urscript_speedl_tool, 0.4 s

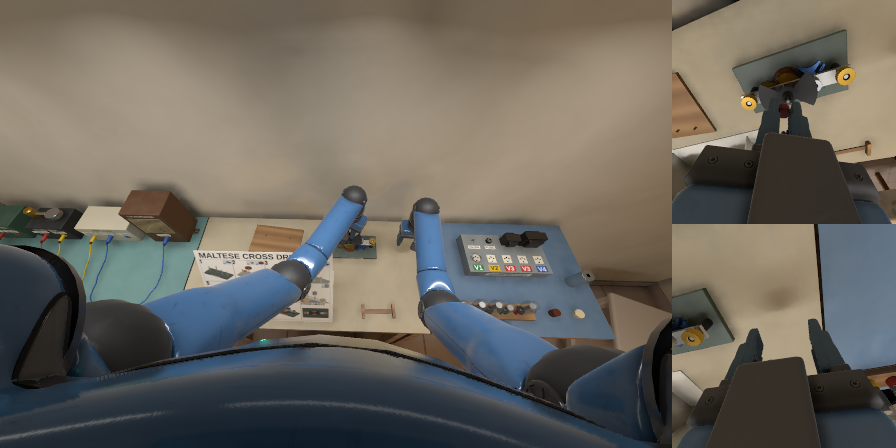R 277 851 426, 0 100 0, 100 0 -8, 60. L 53 819 448, -1 100 0, 87 1 -50, 15. Base. Camera 941, 0 86 51, 100 0 0

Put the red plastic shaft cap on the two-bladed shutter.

speedl(in_tool([0.000, 0.000, 0.000, 0.00, 0.00, 0.00]), a=5) # right
rq_move(93) # right
speedl(in_tool([0.003, 0.014, 0.017, -0.01, 0.01, 0.07]), a=5) # left
rq_move(255) # left
set_base([0.000, 0.000, 0.000])
